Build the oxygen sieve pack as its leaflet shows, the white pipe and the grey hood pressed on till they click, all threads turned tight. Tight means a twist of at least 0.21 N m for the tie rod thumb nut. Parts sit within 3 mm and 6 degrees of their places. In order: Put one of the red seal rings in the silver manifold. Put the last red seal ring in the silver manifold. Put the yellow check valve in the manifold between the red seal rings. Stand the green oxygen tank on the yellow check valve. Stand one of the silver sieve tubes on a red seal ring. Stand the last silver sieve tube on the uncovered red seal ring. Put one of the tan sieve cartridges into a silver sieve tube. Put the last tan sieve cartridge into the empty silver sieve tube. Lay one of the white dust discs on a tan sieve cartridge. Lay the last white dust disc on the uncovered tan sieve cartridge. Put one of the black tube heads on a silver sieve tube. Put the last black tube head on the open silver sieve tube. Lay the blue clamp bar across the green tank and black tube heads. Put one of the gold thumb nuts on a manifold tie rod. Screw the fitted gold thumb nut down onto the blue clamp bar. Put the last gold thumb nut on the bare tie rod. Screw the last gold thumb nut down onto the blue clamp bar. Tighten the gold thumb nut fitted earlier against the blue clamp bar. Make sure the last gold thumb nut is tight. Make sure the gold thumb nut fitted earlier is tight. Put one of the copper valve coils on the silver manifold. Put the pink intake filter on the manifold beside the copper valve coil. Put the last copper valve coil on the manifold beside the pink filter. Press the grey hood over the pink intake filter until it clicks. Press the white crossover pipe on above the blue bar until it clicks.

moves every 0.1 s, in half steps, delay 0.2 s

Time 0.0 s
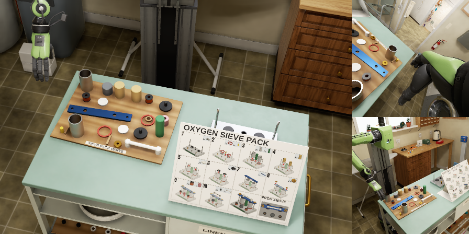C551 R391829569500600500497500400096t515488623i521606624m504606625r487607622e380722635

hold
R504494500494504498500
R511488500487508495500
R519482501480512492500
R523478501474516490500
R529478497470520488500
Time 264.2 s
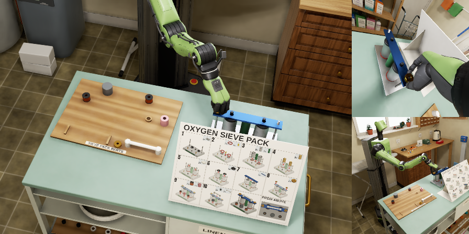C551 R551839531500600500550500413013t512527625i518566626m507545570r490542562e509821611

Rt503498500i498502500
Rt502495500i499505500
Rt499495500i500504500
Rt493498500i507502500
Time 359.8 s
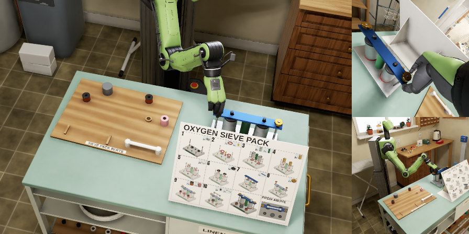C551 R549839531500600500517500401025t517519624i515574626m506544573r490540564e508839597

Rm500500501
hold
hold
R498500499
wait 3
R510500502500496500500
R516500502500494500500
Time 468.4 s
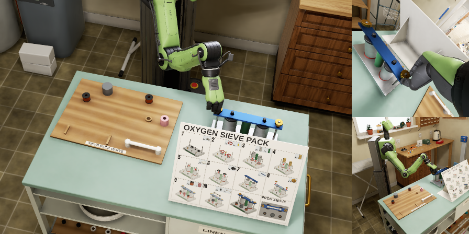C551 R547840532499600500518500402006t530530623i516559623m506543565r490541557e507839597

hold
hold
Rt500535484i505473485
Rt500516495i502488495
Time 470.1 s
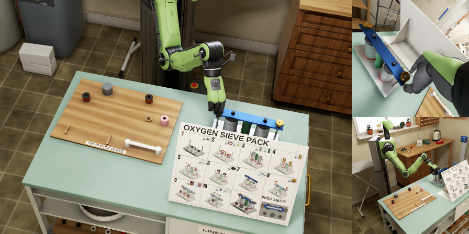C551 R549839531500600500517500402024t516519624i515574625m506543574r490540566e508839597

R500488500i500501500
R502474501
R502466501
R502468501
R500480500
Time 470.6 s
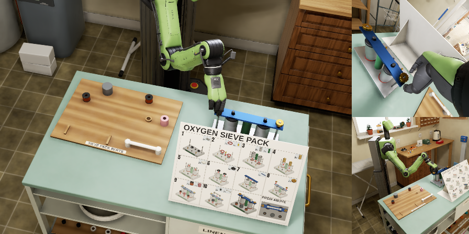C551 R549835531500600499517499402025t515519624i515575625m506543574r490540566e509837595

hold
hold
hold
Rt500499500i500501500m500500501
Rt499492502i501509502m499501512
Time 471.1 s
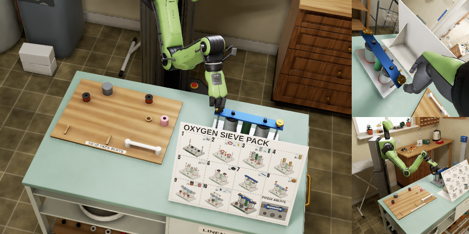C551 R549832531500600500517500402025t515519624i515575625m506543574r490540566e510836594

Rt499481502i504519502m498512533
Rt500474499i507524499m498541546
Rt501478497i506519497m500554537
Ri505511497m502548516
Rm502527502
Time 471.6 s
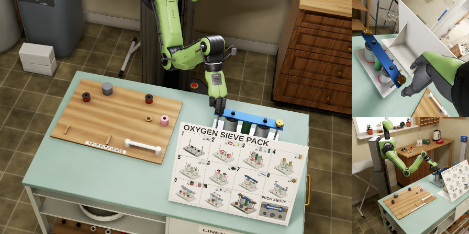C551 R549833531500600500517500402071t515497625i520598626m504568618r490540566e510836594

hold
hold
B500500497
B500500485
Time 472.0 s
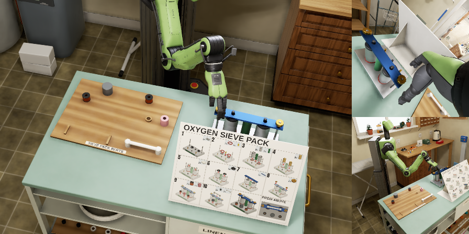C551 R549833531500600500517500402096t515488623i523602626m506606626r490540566e510836594

B500500467
R496500500500502500500 B500500450
B500500439
B500500437
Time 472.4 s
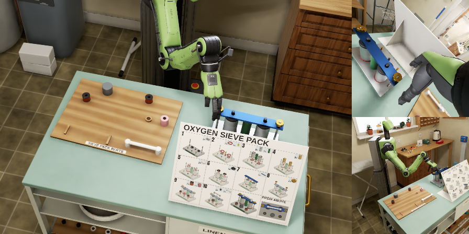C551 R540833530500600500511500401096t515488623i523601626m506606625r490540566e502836595

B500500443
B500500456
B499500473
hold
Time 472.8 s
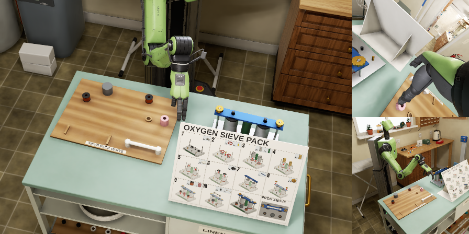C551 R511833529500600500493500400096t515488623i523601626m506606625r490540566e487836599

R504500500
R503500499500500500500
hold
hold
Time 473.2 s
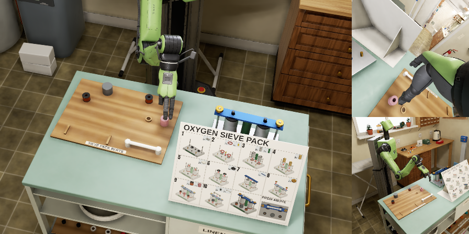C551 R507833529500600500490500400096t515488623i523601626m506606625r490540566e485836600

hold
R493506517500502500500t500508502i500499500m500497500
R484512535500506500500t500517502i500491500m500488500
R479518541499506502500
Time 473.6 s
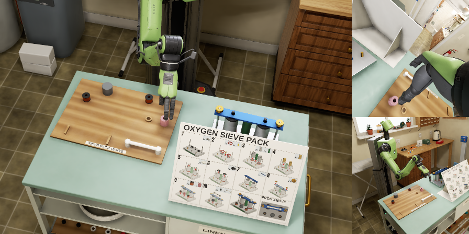C551 R506833530500600500490500400096t515489623i523601626m506606625r490540566e485837601

R479522541499506502500t499510500i501494499m500489500
R482528540501504503500t499508499i501493499m500488500
R483530538503502503500t500509500i500491500m500488500
R483530536503502503500t500511500i500490500m500488500
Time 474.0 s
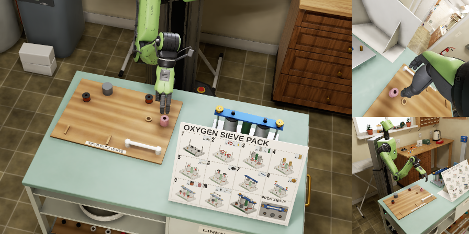C551 R502837538499600499486499401071t515506625i524591626m506592625r490540566e479842608

R481530536501502503500t500509500i500489500m500489500
R481532536500502504500t500502500i500495500m500495500
R481532536500500504500t500502500i500495500m500496500
R483532536500500504500t500503499i500497499m500497499
